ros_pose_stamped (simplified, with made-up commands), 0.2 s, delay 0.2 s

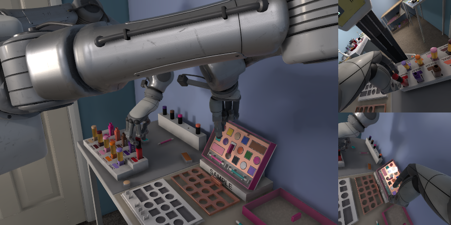R 524 -260 250, 0 0 -100, 92 39 0, 14, tips 15 30 134, 16 72 136, 7 47 80, -11 43 71. L 499 63 117, 0 1 -100, 100 5 0, 24, tips 15 -31 134, 26 -71 135, 7 -71 135, -11 -43 71. Camera -79 -683 614, 64 66 -39, 71 -71 -3
right_pose: {position: {x: 0.5244, y: -0.2600, z: 0.2500}, orientation: {x: -0.551, y: -0.835, z: 0.002, w: 0.001}}
right_gripper: {position: 0.0136}
right_thumb: {thumb_x: 0.0151, thumb_y: 0.0295, thumb_z: 0.1340}
right_index: {index_x: 0.0165, index_y: 0.0719, index_z: 0.1356}
right_middle: {middle_x: 0.0070, middle_y: 0.0467, middle_z: 0.0801}
right_ring: {ring_x: -0.0107, ring_y: 0.0434, ring_z: 0.0710}
left_pose: {position: {x: 0.4987, y: 0.0631, z: 0.1173}, orientation: {x: -0.689, y: -0.725, z: -0.003, w: 0.000}}
left_gripper: {position: 0.0243}
left_thumb: {thumb_x: 0.0153, thumb_y: -0.0306, thumb_z: 0.1339}
left_index: {index_x: 0.0256, index_y: -0.0709, index_z: 0.1353}
left_middle: {middle_x: 0.0067, middle_y: -0.0712, middle_z: 0.1350}
left_ring: {ring_x: -0.0109, ring_y: -0.0433, ring_z: 0.0712}

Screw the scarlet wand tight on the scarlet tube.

right_pose: {position: {x: 0.5243, y: -0.2595, z: 0.2502}, orientation: {x: -0.551, y: -0.835, z: 0.002, w: 0.001}}
right_gripper: {position: 0.0134}
right_thumb: {thumb_x: 0.0146, thumb_y: 0.0292, thumb_z: 0.1340}
right_index: {index_x: 0.0161, index_y: 0.0713, index_z: 0.1356}
right_middle: {middle_x: 0.0069, middle_y: 0.0466, middle_z: 0.0797}
right_ring: {ring_x: -0.0107, ring_y: 0.0435, ring_z: 0.0707}
left_pose: {position: {x: 0.4976, y: 0.0665, z: 0.1179}, orientation: {x: -0.291, y: -0.957, z: -0.001, w: -0.003}}
left_gripper: {position: 0.0244}
left_thumb: {thumb_x: 0.0150, thumb_y: -0.0310, thumb_z: 0.1339}
left_index: {index_x: 0.0256, index_y: -0.0716, index_z: 0.1353}
left_middle: {middle_x: 0.0067, middle_y: -0.0709, middle_z: 0.1349}
left_ring: {ring_x: -0.0109, ring_y: -0.0436, ring_z: 0.0711}
